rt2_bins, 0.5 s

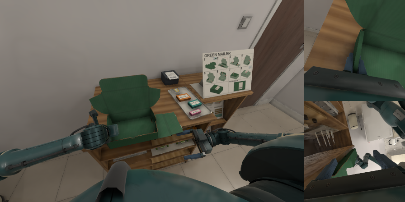R 312 -233 -24, 14 98 -17, -99 14 1, 110. L 456 105 29, 63 -2 -77, -1 -100 2, 10. Base. Head -15 42. Camera 110 -22 498, 72 -19 -67, -26 -97 0

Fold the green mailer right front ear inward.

0 129 128 134 125 129 128 0 128 128 128 128 128 128 237 128 128 128 128 128
